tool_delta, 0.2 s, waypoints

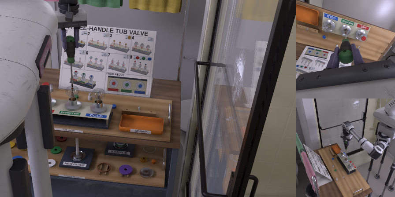R -241 531 1212, 0 100 0, -91 0 -41, 31. Base. Camera 1700, 3 52 85, 100 -7 0

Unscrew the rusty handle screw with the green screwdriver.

R499501501500500559491 B500500500
